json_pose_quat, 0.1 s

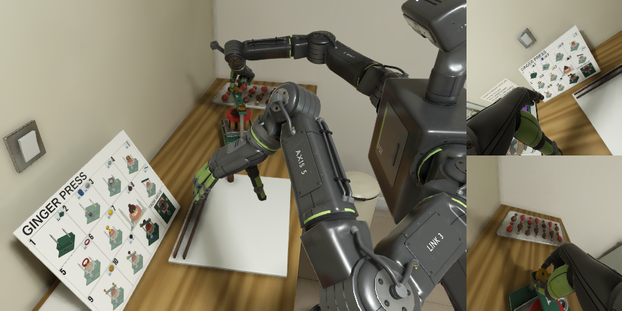R 521 -608 207, 25 -15 -96, -51 -86 0, 12, tips 17 28 124, 15 66 125, 7 45 62, -10 42 56, -22 42 51. L 449 194 307, 0 0 -100, -100 0 0, 96, tips 15 12 123, 21 -106 124, 4 -106 125, -13 -107 122, -28 -104 102. Base. Camera 385 726 736, 9 -84 -54, -99 -11 -1
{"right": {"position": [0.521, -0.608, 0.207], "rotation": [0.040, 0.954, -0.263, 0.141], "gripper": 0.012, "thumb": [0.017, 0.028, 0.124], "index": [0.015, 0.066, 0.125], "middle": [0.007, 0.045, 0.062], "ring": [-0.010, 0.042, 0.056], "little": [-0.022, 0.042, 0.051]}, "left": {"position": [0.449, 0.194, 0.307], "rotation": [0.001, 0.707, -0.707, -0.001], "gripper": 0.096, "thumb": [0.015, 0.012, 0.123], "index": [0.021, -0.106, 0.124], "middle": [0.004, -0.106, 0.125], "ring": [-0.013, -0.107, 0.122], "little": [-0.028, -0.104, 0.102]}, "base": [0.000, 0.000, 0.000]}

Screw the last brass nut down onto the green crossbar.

{"right": {"position": [0.519, -0.605, 0.207], "rotation": [0.038, 0.955, -0.261, 0.137], "gripper": 0.016, "thumb": [0.017, 0.025, 0.124], "index": [0.015, 0.070, 0.125], "ring": [-0.011, 0.043, 0.056], "little": [-0.021, 0.041, 0.052]}, "left": {"position": [0.449, 0.195, 0.307]}}
